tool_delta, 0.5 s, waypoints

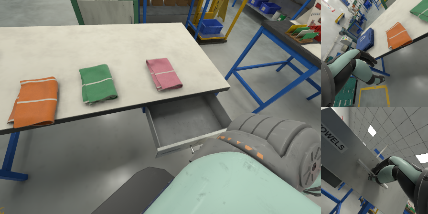R 278 613 185, -27 47 84, -14 -88 45, 0, tips 14 36 104, 18 44 105, 3 43 104. L -413 305 17, 0 100 0, 67 0 -74, 40, tips 13 -13 104, 18 -65 105, 3 -66 105. Base. Head -43 49. Camera 1307, 10 83 55, 99 -12 0

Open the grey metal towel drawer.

R500495486501501500500t504526487i497483491m501496498 L500499501500500500501t500500501i500499501m500500500 B500500500 E500500
